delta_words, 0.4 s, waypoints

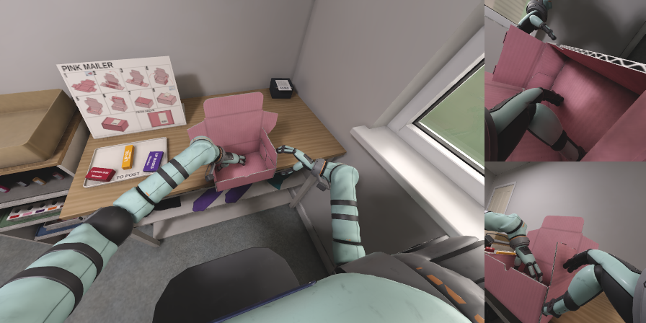R 156 482 355, -78 62 11, -36 -58 73, 67, tips 13 -1 105, 17 78 106, 4 80 105. L -29 559 387, -7 97 24, -95 1 -32, 81, tips 13 15 101, 18 -94 102, 4 -94 103. Base. Camera 1369, 3 80 59, 100 -3 0

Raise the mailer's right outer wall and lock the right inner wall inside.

R left 25 up 2 near 2 tipaway 9 cw 7 tipright 7 close 1t500500500i500500499m500500500 L left 1 down 10 tipaway 0t505489503i502511504m500500500 B500500500
